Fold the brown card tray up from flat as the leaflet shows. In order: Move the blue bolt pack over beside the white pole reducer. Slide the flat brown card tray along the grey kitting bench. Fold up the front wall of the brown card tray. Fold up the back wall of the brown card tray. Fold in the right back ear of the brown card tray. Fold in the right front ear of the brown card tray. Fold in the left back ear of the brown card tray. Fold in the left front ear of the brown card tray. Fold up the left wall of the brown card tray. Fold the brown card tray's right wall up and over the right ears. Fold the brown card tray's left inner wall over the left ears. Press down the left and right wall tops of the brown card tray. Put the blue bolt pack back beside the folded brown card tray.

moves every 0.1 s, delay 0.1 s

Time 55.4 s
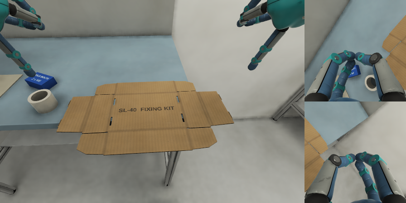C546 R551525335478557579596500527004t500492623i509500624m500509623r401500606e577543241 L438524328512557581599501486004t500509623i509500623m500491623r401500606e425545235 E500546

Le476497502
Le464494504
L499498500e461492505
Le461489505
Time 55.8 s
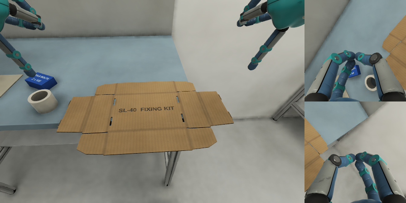C546 R551525335478557579596500527004t500492623i509500624m500509623r401500606e577543241 L438524328511557581599501486004t500509623i509500623m500491623r401500606e416543236 E500546

Le462486506
Le463484507
Le463482508
Le466480508
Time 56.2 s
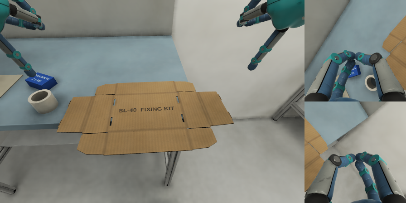C546 R551525335478557579596500527004t500492623i509500624m500509623r401500606e577543241 L438524328512557581599501486004t500509623i509500623m500491623r401500606e399538238 E500546

L500498499e470480508
Le482488504
hold
hold
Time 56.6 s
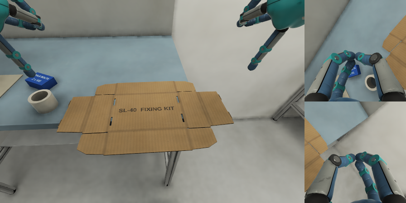C546 R551525335478557579596500527004t500492623i509500624m500509623r401500606e577543241 L438524328512557581599500485004t500509623i509500623m500491623r401500606e388530242 E500546

Re503500501
Re519497504
R499498500e535492507
Re541488508
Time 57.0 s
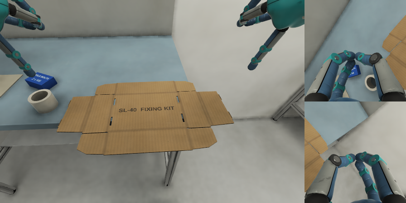C546 R551525335478557579596500527004t500492623i509500624m500509623r401500606e581542241 L438523328512557581599500485004t500509623i509500623m500491623r401500606e388530242 E500546

Re541485509
R500498499e539482510
Re538479511
R500498499e536476511
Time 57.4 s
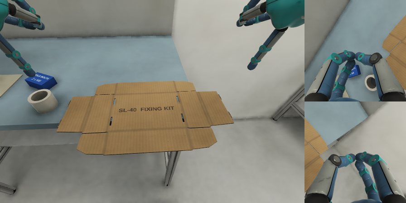C546 R551525335478557579596500527004t500492623i509500624m500509623r401500606e603533247 L438523328512557581599500485004t500509623i509500623m500491623r401500606e387530242 E500546

Re533474512
Re530473512
R500498500e528471513
Re523472512
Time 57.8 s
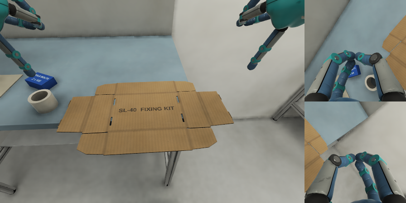C546 R551526335478557579596500527004t500492623i509500624m500509623r401500606e613525251 L438523328512557581599500485004t500509623i509500623m500491623r401500606e387530242 E500546

hold
hold
hold
R500498499
